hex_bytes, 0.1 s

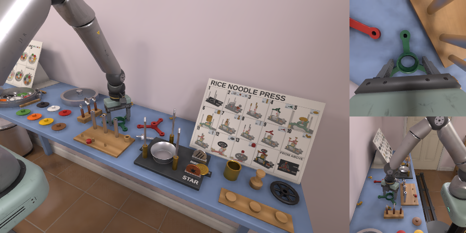R -226 476 714, 0 100 0, -80 0 -60, 78. Base. Camera 490, 5 51 86, 100 -9 0

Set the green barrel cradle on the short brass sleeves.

8008008008008008008D5800800800
